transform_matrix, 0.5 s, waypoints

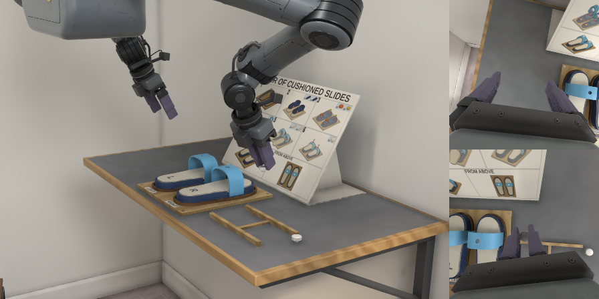R 383 -138 921, 45 10 -89, 22 -98 0, 19. L 350 330 963, 47 0 -88, 0 -100 0, 94. Base. Camera -494 -1353 1361, 51 82 -26, 85 -53 1
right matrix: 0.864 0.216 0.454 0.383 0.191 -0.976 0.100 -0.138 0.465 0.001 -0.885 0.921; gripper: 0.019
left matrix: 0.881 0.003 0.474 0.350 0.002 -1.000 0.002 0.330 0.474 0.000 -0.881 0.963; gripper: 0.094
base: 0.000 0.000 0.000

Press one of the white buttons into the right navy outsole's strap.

right matrix: 0.775 0.459 0.434 0.363 0.400 -0.888 0.227 -0.033 0.490 -0.002 -0.872 0.931; gripper: 0.000
left matrix: 0.883 -0.002 0.469 0.350 -0.001 -1.000 -0.001 0.330 0.469 0.001 -0.883 0.963
